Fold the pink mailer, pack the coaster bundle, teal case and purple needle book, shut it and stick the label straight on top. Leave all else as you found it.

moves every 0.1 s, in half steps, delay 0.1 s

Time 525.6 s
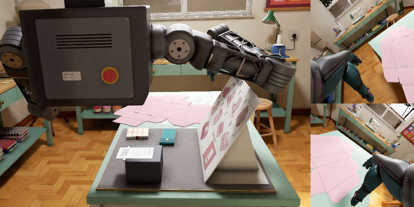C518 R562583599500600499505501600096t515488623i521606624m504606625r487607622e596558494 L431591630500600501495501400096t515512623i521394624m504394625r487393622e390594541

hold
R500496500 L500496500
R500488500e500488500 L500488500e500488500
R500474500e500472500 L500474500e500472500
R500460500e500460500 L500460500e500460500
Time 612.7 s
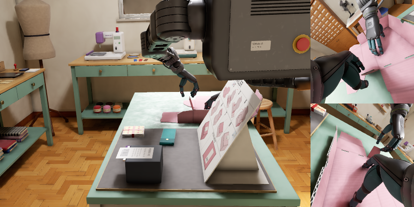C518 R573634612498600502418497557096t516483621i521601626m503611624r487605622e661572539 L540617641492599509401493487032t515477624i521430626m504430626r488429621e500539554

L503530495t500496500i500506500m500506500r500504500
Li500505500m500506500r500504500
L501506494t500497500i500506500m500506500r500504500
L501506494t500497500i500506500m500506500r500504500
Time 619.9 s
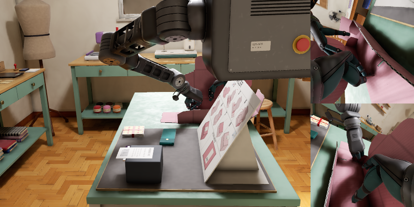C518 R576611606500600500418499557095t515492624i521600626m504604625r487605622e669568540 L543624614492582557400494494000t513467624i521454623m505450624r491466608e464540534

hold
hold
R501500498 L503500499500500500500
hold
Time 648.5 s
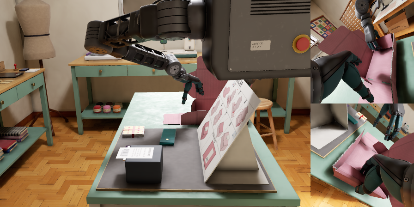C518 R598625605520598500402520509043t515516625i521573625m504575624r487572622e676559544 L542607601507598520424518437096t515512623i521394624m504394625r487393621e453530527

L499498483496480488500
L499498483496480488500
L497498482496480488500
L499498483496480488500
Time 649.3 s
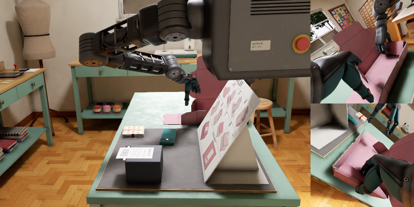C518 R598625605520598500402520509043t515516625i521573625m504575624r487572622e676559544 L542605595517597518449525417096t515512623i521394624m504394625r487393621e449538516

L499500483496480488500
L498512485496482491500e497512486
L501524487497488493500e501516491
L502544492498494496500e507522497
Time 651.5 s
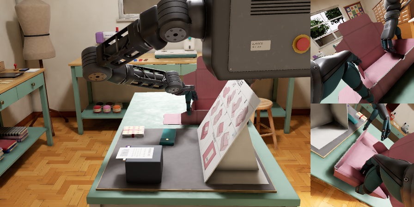C518 R598625605520598500402520509043t515516625i521573625m504575624r487571622e676559544 L542616598526594524467532411096t515513623i521394624m504394625r487393621e452549513

L503514511t500498501
L502518501
L502514497
Lt499496501
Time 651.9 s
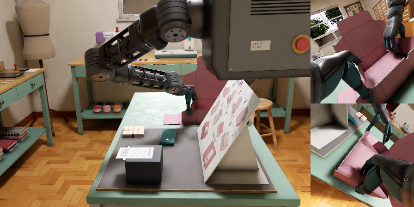C518 R598625604520598500402520509043t515516625i521573625m504575624r487571622e676559544 L542618602526594524467532411096t515515622i521394624m504394625r487393621e454550515

hold
Lt499496501
hold
hold
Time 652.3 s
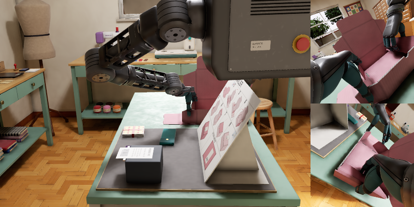C518 R598625604520598500402520509043t515516625i521573625m504575624r487571622e676559544 L542618601526594524467532411096t515513623i521394624m504394625r487393621e454551514

hold
hold
L504506498
L503508499
L503508499t501498501
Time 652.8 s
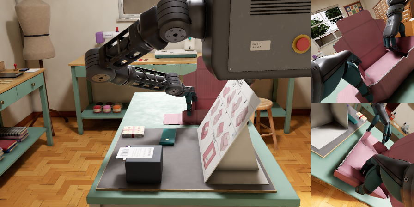C518 R598625604520598500402520509043t515516625i521573625m504575624r487571622e676559544 L542619602526594524467532411096t515512623i521394624m504394625r487393621e454551514

L503510499
L504510498500500500500t500498500m500501501
Lt500500499
hold
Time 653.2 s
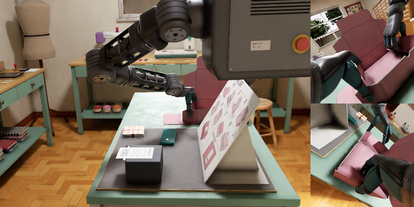C518 R598625605520598500402520509043t515516625i521573625m504575624r487571622e676559544 L542619602526593525467533411096t515512623i521394624m504392625r487393621e455552514

Lt498500500m500504501
hold
Lt498498501
Lt500497501m500505501
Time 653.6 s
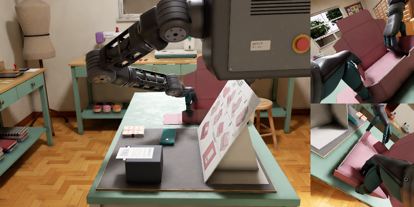C518 R598625605520598500402520509043t515516625i521573625m504575624r487571622e676559544 L542619602526593526467533412096t514514622i521394624m504391625r487393621e455552514

L503506495
hold
Lt501497501m499506502
Lt501496501
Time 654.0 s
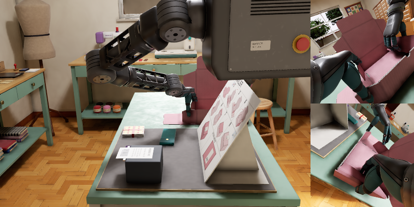C518 R598625605520598500402520509043t515516625i521573625m504575624r487571622e676559544 L542619603526593526467533412096t515513622i521394624m504392625r487393621e455552514

Lt501495501
Lm500506501
Lt501495502
Lt501495502m500507501
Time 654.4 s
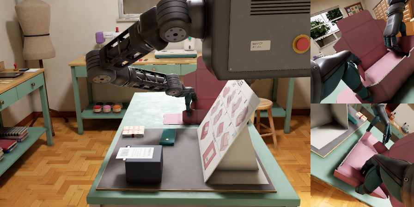C518 R598625605520598500402520509043t515516625i521573625m504575624r487571622e676559544 L542619603526593526467534412096t515511623i521394624m504392625r487393621e455552514

hold
hold
Lt500496501
Lm500507501
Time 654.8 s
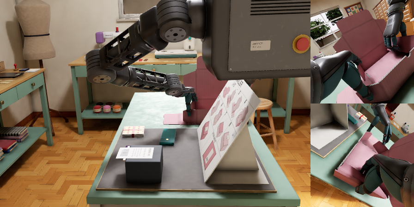C518 R598625605520598500402520509043t515516625i521573625m504575624r487571622e676559544 L542619603526593526467533412096t516510624i521394624m504393625r487393621e455552514

hold
L501504494
L500502496t500497500
Lt500498500m500507501
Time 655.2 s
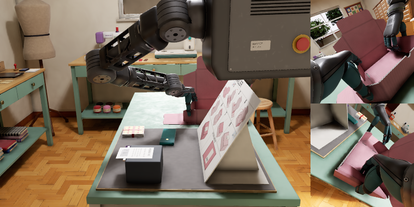C518 R599625605520598500402520509043t515516625i521573625m504575624r487571622e676559544 L542619603526593526467533412096t515509624i521394624m504393625r487393621e455552514

L499504497
L500508496
L500510496
L501514494m500505501
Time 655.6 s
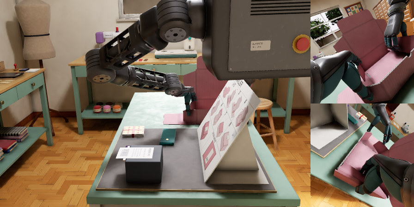C518 R599625605521598500402520509043t515516625i521573625m504575624r487571622e676559544 L541619603526593525467533412096t516510623i521394624m504395625r487393621e454551514

L501516494t500498500
Lt499498500
L502514492m500505501
hold
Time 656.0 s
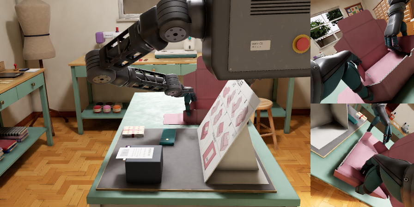C518 R598625605521598500402520509043t515516625i521573625m504574624r487571622e676558544 L541619603526593526467534412096t516509623i521394624m504394625r487393621e455552514

hold
Lm499505502
hold
hold
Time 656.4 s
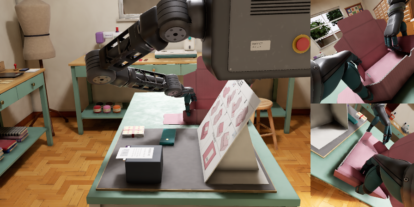C518 R598625605521598500402520509043t515516625i521573625m504574624r487571622e676559544 L541619603526593527467534412096t515509623i521394624m504394625r487393621e455552514

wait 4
Lt500498500
hold
Lt500498501
hold
Lm500505502
hold
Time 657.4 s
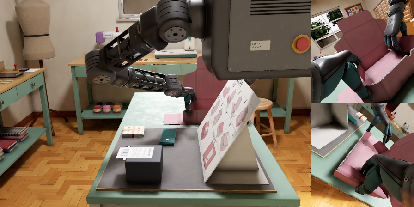C518 R598625605521598500402520509043t515516625i521573625m504575624r487571622e676559544 L541619603526593527467535412096t515510623i521394624m504394625r487393621e455552514

Lt500498500
Lm500506501
R515530488t501511498m500497501r500499500 Lm500507501
R513524490t500507499i499500500m500499501r500502500
R512518491t500502499i500503500m500501501r500505500 Lm500508501
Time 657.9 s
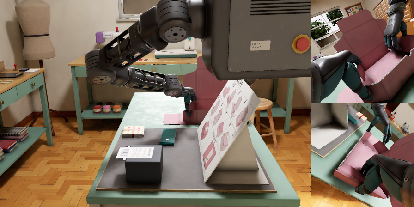C518 R599625605521598500402521509042t515516625i521573625m504575624r487571622e676559544 L541619603526593527467534412096t515509623i521394624m504392625r487393621e455552514

R510514492t500501500i500503500m500502502r500505500
R509508494i500503500r500504500 Lm500509501
R506502494t501502500 Lt501499500
R505498496 L502512492m500510501
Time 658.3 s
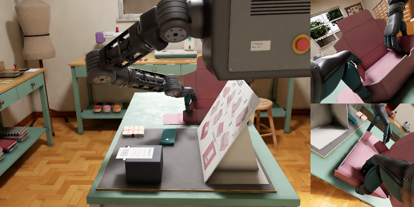C518 R599625604522598499403522509046t515516624i521576625m504577624r487576622e676558544 L541619603526593526467534412096t515509623i521394624m504392625r487393621e455552514

R503496499 L502512489e500494507
R501496498t500502500m501497501 L503512488m500511502
Ri500499500m501496500 L500514488m500512502
R501500498 L501514487m500513502
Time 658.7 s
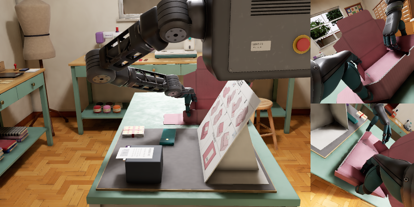C518 R599624604524597498403524509047t515517624i521577625m504579626r487577622e675558545 L541620602526593526467534412096t515509623i521394624m504391624r487393621e454552514

Rm500496499 L501514484
Rm500496499 L501516484m500515502
Rm500495499 L501516484
Rt500503499 L500516488t501499500m499513502
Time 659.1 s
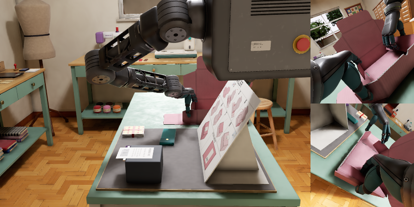C518 R599624604524597498403524509045t515517625i521576625m504577626r487577622e675558545 L541620601526593527467534412096t515509623i521394624m505393624r487393621e454552513

Lm499509502
Rm499498499 Lm499509502
Rm499499499 Lm499508502
Lm499507502
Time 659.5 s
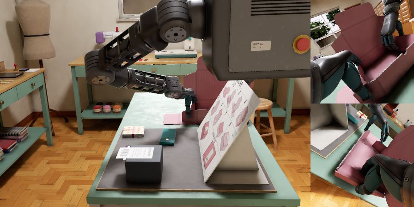C518 R599624604524597498403524509043t515517624i521576625m504574625r487577622e675558545 L541620600526593527467535412096t516509622i521394624m505397625r487393621e454552513

Lm499506502
Rt500502500m500501500
Lm499505502
hold
Lm499504502
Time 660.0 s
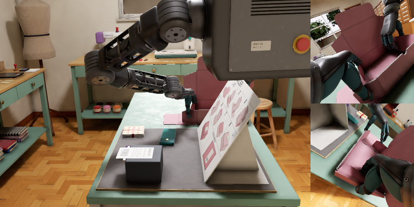C518 R599624604524597498403524509044t515517624i521576625m504575625r487577622e675558545 L541620600526593527467535412096t516509622i521394624m504396626r487393621e454552512

Rt501503500
Rm500501500 Lm498503501
hold
R500500500 Lm498503501
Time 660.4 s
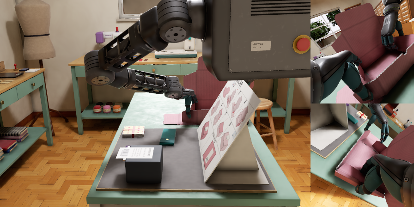C518 R599624604524597498403524509044t515517624i521576625m504576625r487577622e675558545 L541620600526593527467535412096t516509622i521394624m504396626r487393621e454552512

Rt500503501m500500501 Lm499502501
hold
Lm499502501
Rm501500500 Lm500501501
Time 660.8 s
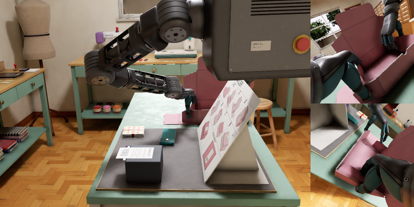C518 R599624604524597498403524509044t515518625i521576625m504577626r487577622e675558545 L541620600526593527467535412096t516509622i521394624m503395626r487393621e454552512

Rt500502499
R501508498t500504499i500498500m501497500r500498500
R502518497m500496500
R503528495i500500501m500499500r500496500 Lt500499501m499504501
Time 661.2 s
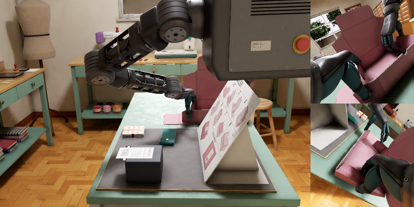C518 R599624604524597498403524509042t515518625i521575625m505576626r487576622e675558545 L541620600526593527467535412096t516509622i521394624m504392625r487393621e454552512

R501534494t501507499i500499500r500495500
R501528494t501515497i500494499m500498499
R502516497t502526493i500486497m500493498 Lt499499500m499505501
Rt504536487i499481495m500490497r500494499 Lm499506501
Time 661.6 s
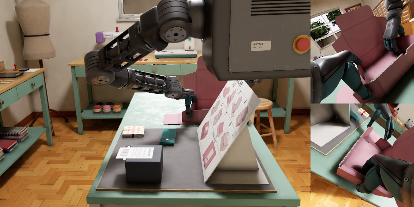C518 R600630603524597498403524509035t515523624i521572625m505574625r487571622e674560544 L541620600526593527467535412096t516509623i521394624m504392625r487393621e454552512

R498502499
Rt502523491i499484495m500491498r500495499 Lt500501500m500502500
R502498501t501515495i500483495m500492499r500496499 Lt501500501m501498500r500504502
Rt501516494i500481494m500492499r500496499 L501504498t500503501m501497500r500505502
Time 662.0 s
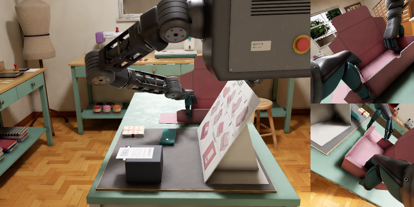C518 R600630603524597498403524509006t516543619i520563623m505564623r487566621e675560544 L541621600526593526467533412096t515509623i521394624m503397626r487390620e454552513

R503500499t501518492i500480493m500492498 Lt500503500r500506502
R506502499t502521490i500479492m500491497
Rm500491497r501498500 Lr500507502
R506502499t502522490 Lr500507503
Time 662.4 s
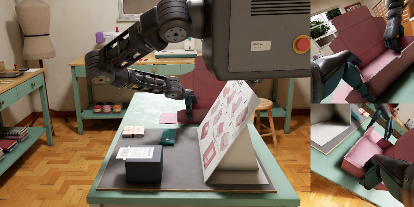C518 R600630603524597498403524509005t516542621i522561624m504562623r487563620e675560544 L541621600526593526467533412096t515512623i521394624m504394626r488390620e454552513

R506502499t501523489i497480492m500491497 Lr500508503
Lr500503501
R503502499t501525488i497480492m500491497r500498500 Lr500498499
R504502500 Lr500496499
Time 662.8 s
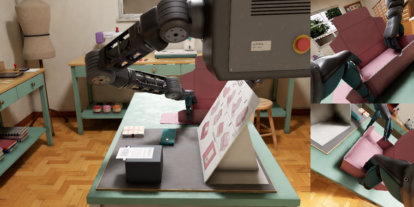C518 R601630603524597498403524509005t516541621i521560624m504561624r488562620e675560543 L541622599526593525467532411096t515512623i521394624m504394626r488397623e454552513

Ri499479491m501490496 Lr500497499
hold
R503504499t502526487m501490495r500497499
hold
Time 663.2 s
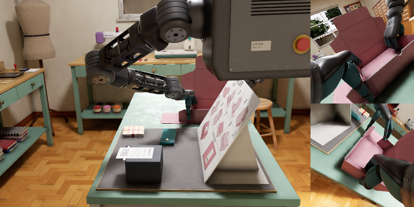C518 R601630603524597498403524508004t514540622i516559624m504560624r488561620e675560543 L541622599526593525467532411096t515512623i521394624m504394626r487393622e454552513

hold
L501474498
L500450496499502502500t500495501i500505501m500505499r500506500
L500450500495508509500t500488501i500512501m500511499r500512500
L502468504492516514500t500487501i500514501m500511500r500511500
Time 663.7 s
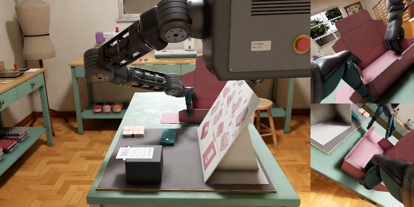C518 R601630603524597498403524508004t514540622i516559624m504560623r488560620e675560543 L541617599525594524467532411096t515511623i521395625m504395626r487395622e453549513

L503478507490522517500t500487500i500512500m500512500r500511500
L503482507488522519500t500501500i500511500m500512500r500511500
L503482507488522519500t500504500i500511500m500512500r500511500
L503482507490522517500i500511500m500512500r500512500
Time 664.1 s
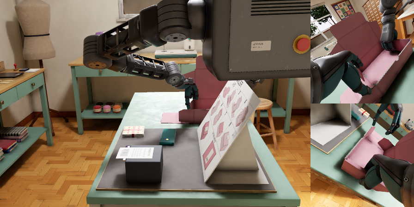C518 R601630603524597498403524508004t514540622i516559624m504560623r488560620e676560543 L541612599517597515452522415071t515497624i521412625m504410625r487410622e452539521

Rt504526488i504479491m500490495 L503484507492524516500i500512500m500512500r500512500e516444543
L504486509492524516500t500498500i500503500m500504500r500507500e516450538
L504488509495524516500t500486501i500504500r500505500e518460532
Ri501481492 L504492509498522515500t500495500i500504500m500504500r500504500e518470528
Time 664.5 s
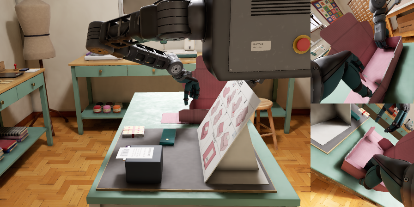C518 R601630603524597498403524508004t514540622i519559624m504559623r488560620e676560543 L542608601507600507436510423063t515502624i521425626m504424625r487424622e455528530

L504496509503524514500t500489500r500504500e519472526
L503498511506524513500t500491499e515482518
L504498512509524512500t500489500m500502500e512486515
L503500514510524511500t500488500m500501500
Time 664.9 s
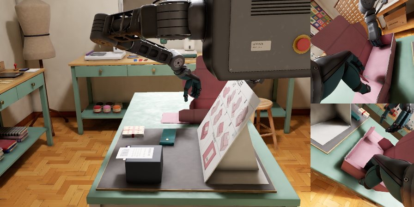C518 R601630603524597498403524508004t514540622i518559624m504559623r488560620e675560543 L542607603498600508424503435047t515490625i521429626m504428625r488428622e458523535

L504502517513526510500t500488498i500507498m500504499
L502504515513526510500t500496500i500499500m500501500
L502504515514526508500t500492498i500504499m500502499
L502502515514526508500t500501501i500496501m500498501
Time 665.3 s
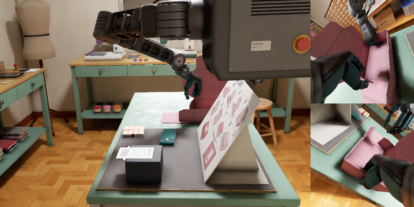C518 R601630603524597498403524508004t514540622i518559624m504559623r488560620e676560543 L542607607492598517413501450031t515477624i521433625m504430625r488428622e461521537

Rt503526488m501489495r499498500 L501504517515526509500
L502504515515526509500
L501506514514526508500
L502504515514526508500
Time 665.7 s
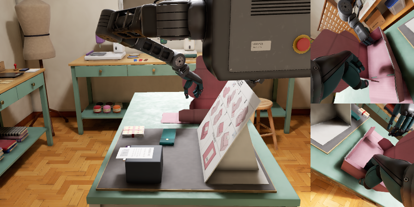C518 R601630603524597498403524508004t514540623i518559624m504559623r487559620e676560543 L542608611490595529405500468034t515478624i521429625m504429626r488428622e463520539

L502504515514526508500e511494509
L502506515514524508500e511496509
L502516513512522507500
L501530510510516506500t500494500i500505500m500506500r500506500
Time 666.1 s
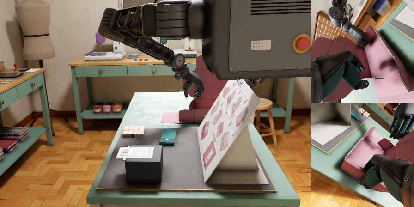C518 R601630603524597498403524508004t514539623i518558624m504559623r487559620e675560543 L543609614490591540401496485034t515478624i521429625m504429626r488428622e465519541

Rt502526488m500489494r500497499 L500548504505510503500
L500558500i500506500m500506500r500506500
L501544498t500495500i500506500m500506500r500506500
Lt500496500i500506500m500506500r500506500
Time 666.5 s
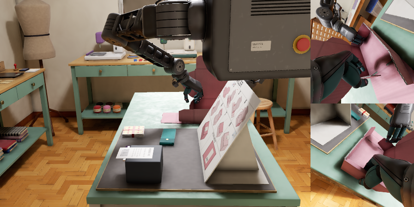C518 R601630603524597498403524508004t514539623i518558624m503559623r487558620e676560543 L543617616491589544400494493024t515473624i521434626m504434626r488434622e468525543

L500504500t500496500i500506500m500506500r500506500
L501504498t500496500i500506500m500506500r500506500
Lt500495500i500506500m500506500r500506500
L503504499t500495500i500506500m500506500r500503500
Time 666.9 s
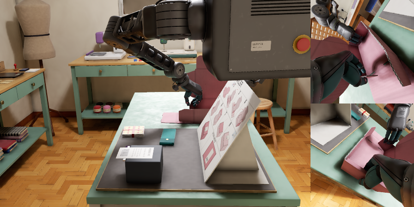C518 R601630603524597498403524508004t514539623i518558624m503558623r487558620e676560543 L543620616491589544400494493012t515468625i521441626m504441626r487441622e468526543

L500504500t500500499i500506500m500506500r500500499
L500506500t500492497i500504498m500502498r500503499
Lt502478492i499511495m500505497r501504498
L501506498t505465485i499516491m501508495r501505498
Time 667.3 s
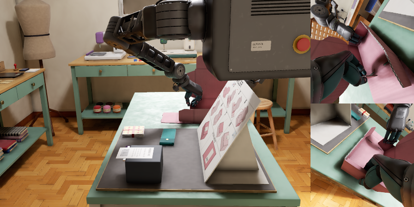C518 R601630603524597498403524508004t514539623i518558624m503558623r487558620e676560543 L543621616491589545400494493005t515467624i521448626m504447626r487442622e469526543

L500506500t505465483i499515492m501511494r501507497
Li500516491m501513493
Li502517491r500506498
L496506502m500512494
